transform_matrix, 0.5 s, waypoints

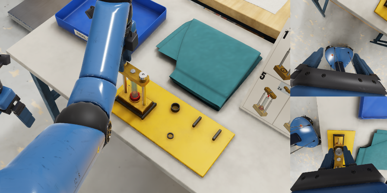R 663 -111 183, 0 0 -100, 99 -16 0, 31. L 443 121 131, 8 -9 -99, -11 -99 9, 94. Base. Camera 108 -373 912, 53 19 -83, 31 -95 -2
right matrix: 0.155 0.988 0.003 0.663 0.988 -0.155 -0.001 -0.111 -0.001 0.003 -1.000 0.183; gripper: 0.031
left matrix: 0.991 -0.109 0.077 0.443 -0.101 -0.990 -0.094 0.121 0.086 0.085 -0.993 0.131; gripper: 0.094
base: 0.000 0.000 0.000

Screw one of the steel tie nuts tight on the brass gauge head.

right matrix: -0.810 0.587 0.001 0.663 0.587 0.810 -0.002 -0.111 -0.002 -0.001 -1.000 0.184
left matrix: 0.991 -0.109 0.077 0.443 -0.102 -0.990 -0.094 0.121 0.087 0.085 -0.993 0.131
